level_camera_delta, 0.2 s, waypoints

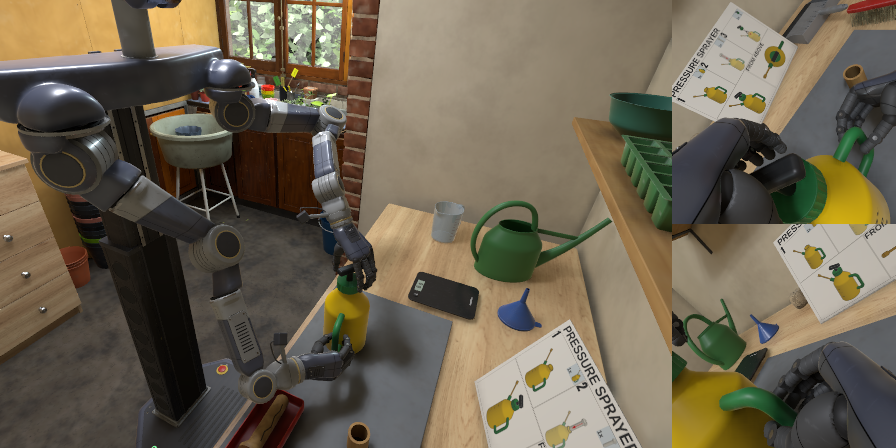R 43 730 649, 32 21 92, 94 0 -33, 19, tips 15 30 124, 21 64 125, 4 63 125, -13 64 121, -28 66 109. L 65 608 748, 0 100 1, -65 -1 76, 85, tips 15 3 124, 21 -96 125, 4 -98 125, -12 -97 121, -27 -94 107. Base. Camera 855, 3 51 86, 100 -5 0

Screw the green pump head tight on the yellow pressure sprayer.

R500500500500500500499t500500500i500500500m500500500r500500500l500500500 L500511501500500500475t500487500i500514500m500513500r500513500l500513502 B500500500
